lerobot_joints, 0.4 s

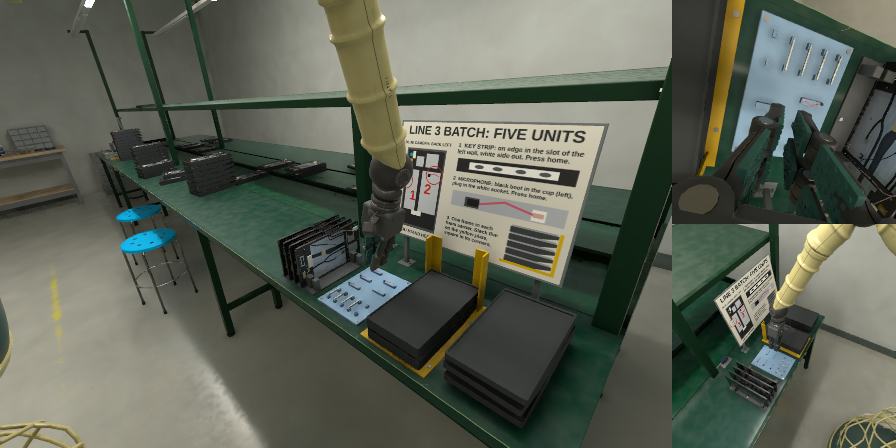R joints 122 11 0 98 18 -24 -15, 759 -270 109, 4 23 -97, 20 95 23, 12. Torso joints 725. Camera 192 -614 503, 71 57 -41, 59 -80 -9
{"j1.pos": 122.3, "j2.pos": 11.5, "j3.pos": -0.4, "j4.pos": 98.3, "j5.pos": 18.3, "j6.pos": -24.5, "j7.pos": -14.8, "grip.pos": 11, "t1.pos": 724.7}

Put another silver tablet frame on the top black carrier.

{"j1.pos": 119.3, "j2.pos": 28.1, "j3.pos": 12.1, "j4.pos": 99.1, "j5.pos": 34.1, "j6.pos": -28.8, "j7.pos": -37.6, "grip.pos": 11, "t1.pos": 724.6}
